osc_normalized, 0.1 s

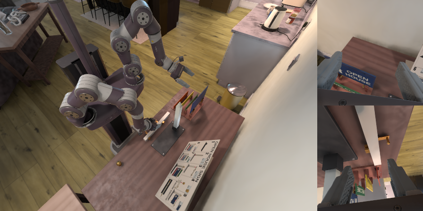R 263 147 112, 0 66 -75, -100 -1 -1, 60. L 345 399 423, 81 30 -50, 29 -95 -10, 94. Base. Camera 630 -224 1071, -39 43 -81, 76 64 -2

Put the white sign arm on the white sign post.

[-0.013, 0.006, -0.016, 0.000, 0.000, 0.000, -0.27, 0.001, 0.004, -0.002, 0.000, 0.000, 0.000, -1.00, 0.000, 0.000, 0.000]
